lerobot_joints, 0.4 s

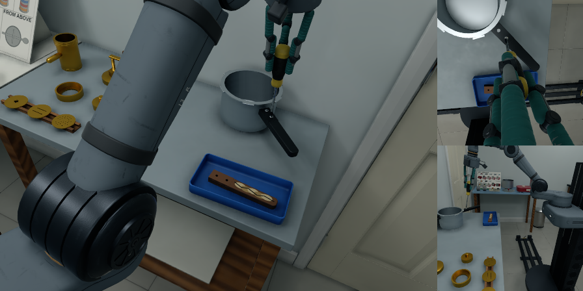R joints 27 -19 36 51 -30 99 -81, 680 -143 263, 19 -3 -98, 66 -73 15, 31. Torso joints 718. Base. Camera 66 -242 592, 68 23 -69, 41 -91 10
{"j1.pos": 27.0, "j2.pos": -18.7, "j3.pos": 36.2, "j4.pos": 50.8, "j5.pos": -30.3, "j6.pos": 98.6, "j7.pos": -81.1, "grip.pos": 25, "t1.pos": 717.8, "forward.pos": 0.0, "left.pos": 0.0, "turn_left.pos": 0.0}

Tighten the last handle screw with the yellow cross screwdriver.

{"j1.pos": 29.2, "j2.pos": -22.4, "j3.pos": 36.0, "j4.pos": 51.3, "j5.pos": -31.6, "j6.pos": 97.8, "j7.pos": -132.5, "grip.pos": 0, "t1.pos": 717.8, "forward.pos": 0.0, "left.pos": 0.0, "turn_left.pos": 0.0}
